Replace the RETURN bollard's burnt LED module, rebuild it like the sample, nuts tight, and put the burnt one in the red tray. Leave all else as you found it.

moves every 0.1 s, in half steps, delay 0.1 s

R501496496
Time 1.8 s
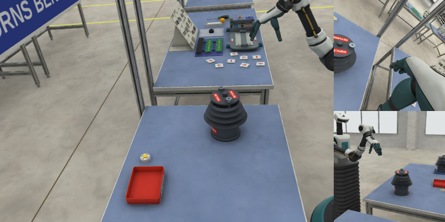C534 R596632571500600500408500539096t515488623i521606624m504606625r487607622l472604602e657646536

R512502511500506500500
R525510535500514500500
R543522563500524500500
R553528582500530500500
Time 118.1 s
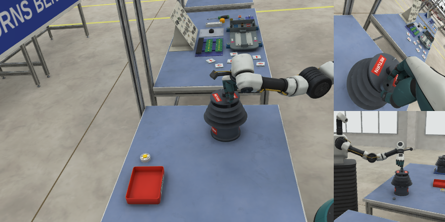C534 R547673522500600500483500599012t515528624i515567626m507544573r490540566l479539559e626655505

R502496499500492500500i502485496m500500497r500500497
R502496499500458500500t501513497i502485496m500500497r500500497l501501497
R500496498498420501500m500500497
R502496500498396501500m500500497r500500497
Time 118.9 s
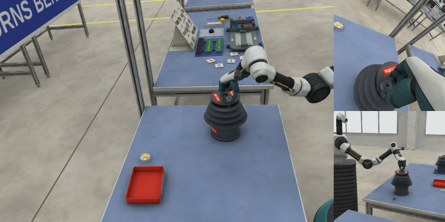C534 R547673523500600500416500555012t515528624i515566625m507544566r491540559l479540553e633670520

R502496499500386502500
R502498499498386500500t501514496m500501498r499501499l500501499
R502498499499384498500
R503496497498386500500
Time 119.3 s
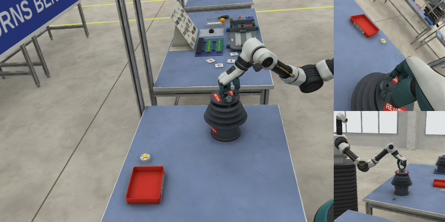C534 R547673523500600501404500471012t515528624i515565625m507544563r490541557l479541552e635667545

R502496499498390500500r500502499l500501499
R502496499498396500500
R502496499498402500500
R505496497498418500500
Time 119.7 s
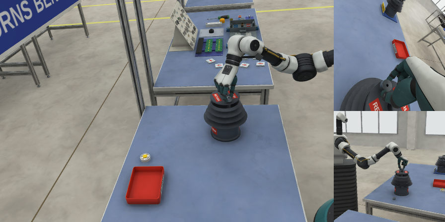C534 R547673523500600501440501420012t515528624i515565625m507545562r490543556l478542551e631658546

R505496497498450501500t501512497i502488497
Rt501511497i502489497
Rt500509498i501492498
Rt500508498
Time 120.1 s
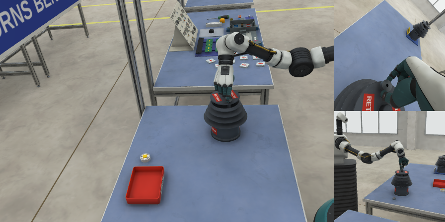C534 R547673522500600499475499403012t516528624i515565625m507545562r490543556l478542550e625650540

Rt500506499i501494499
R504496499502506500500t500503499i501497499
R504496499502512500500t500499500i500501500
R504498501500542500500t500498500i500503500
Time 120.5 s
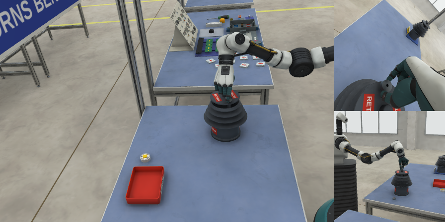C534 R547673522500600500472500404014t516527624i515566625m507545562r490543556l478542550e625650540

R504498501500574500500t500496500i500504500
R504496499500598500500t500494500i500506500m500499504r500498504l500499503
R505494497500606500500t500496500m500499506r500499504
R503496497500612500500m499500507r500498507l501498506
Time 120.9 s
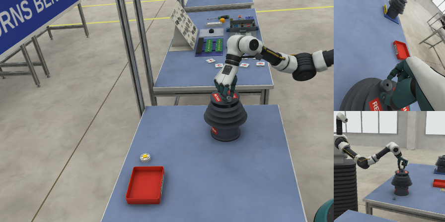C534 R547673523500600500429500429021t515522624i515571625m507544564r490542558l478541552e632659547

R503498497500612500500m499500506l500499503
R503496497500612500500m500500506r500500503
R503496497500612500500m500500502r500500502l500500502
R502496499500612500500m500500502r500500502
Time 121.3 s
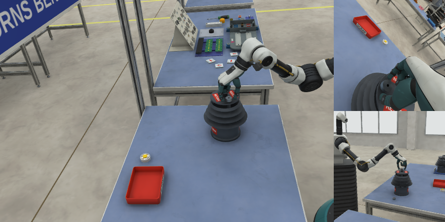C534 R547673522500600499400500496022t515521624i515573625m506544573r490541563l478540556e636669540

R504498499502614499500
R504496499502614499500m500500502r500500502l500500502
R505496497502614499500
R505496497502610499500
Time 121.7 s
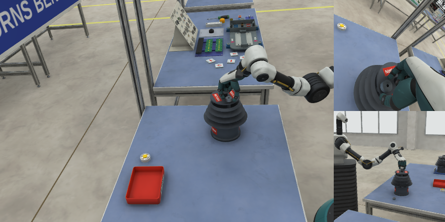C534 R547673523499600499426500567023t515521624i515573626m506544574r490541566l478540558e633669519

R503496497500608498500l501500501
R505494497502586499500
R504494499502548500500
hold
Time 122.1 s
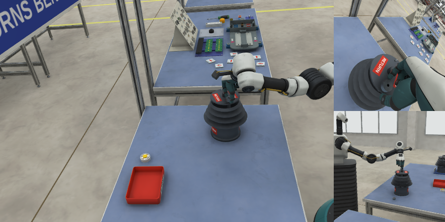C534 R547673522500600500481500598023t515521624i515573626m506544574r490541566l479540560e627657506

hold
hold
Rt500505500i500495500
hold
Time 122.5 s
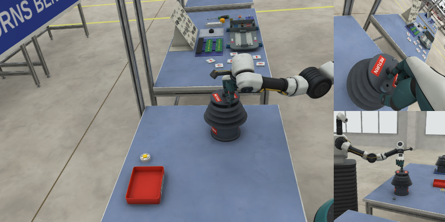C534 R547673523500600500483500599022t515521624i515573626m506544574r490541566l479540560e626655506

Ri500494500
Rt500504500i500494500
Rt499504500i500494500
Ri500494500
